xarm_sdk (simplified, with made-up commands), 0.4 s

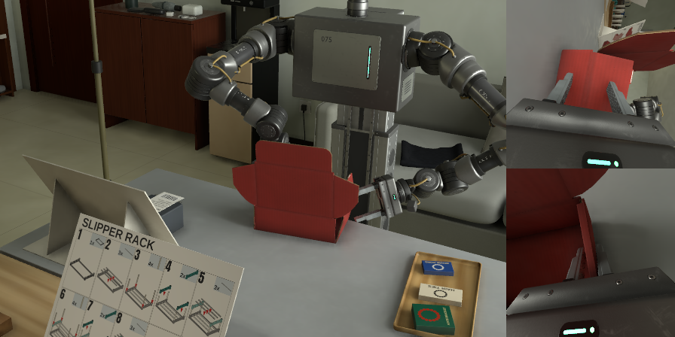R 466 -103 789, 45 7 -89, 17 -99 1, 20. L 422 164 850, 61 -75 -27, 3 -31 95, 64. Base. Camera 2063 701 1684, -82 -43 -39, -47 88 1
right.set_servo_cartesian([466.1, -102.9, 789.0, 179.6, -26.9, 9.8])
right.set_gripper_position(155)
left.set_servo_cartesian([421.7, 164.1, 850.5, 105.6, -9.3, 36.4])
left.set_gripper_position(493)
base.move(0.0, 0.0, 0.0)

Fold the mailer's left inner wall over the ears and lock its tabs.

right.set_servo_cartesian([471.3, -101.3, 777.2, 179.9, -30.1, 9.3])
right.set_gripper_position(154)
left.set_servo_cartesian([431.1, 133.3, 851.8, 112.8, -12.6, 35.0])
